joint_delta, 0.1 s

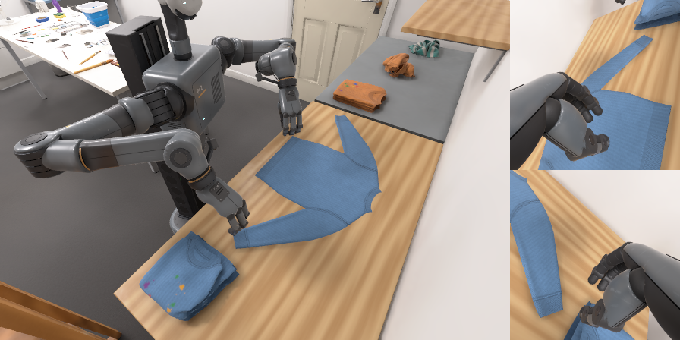R joints -67 76 69 144 76 -68 45, 373 -422 173, -8 3 -100, 96 -26 -8, 34, tips 17 22 123, 26 72 124, 6 72 124, -15 72 121. L joints 65 56 -50 138 72 -72 34, 425 -28 185, 0 1 -100, -51 86 1, 29, tips 17 -24 123, 26 -70 125, 6 -69 124, -15 -70 121. Torso joints 562. Camera 561 -737 733, -23 64 -73, 95 31 -3

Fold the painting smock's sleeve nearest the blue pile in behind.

R528487453496504530419499t500500500i500500500m500501500r500500500 L493478481490503519452501t500500500i500500500m500500500r500500500
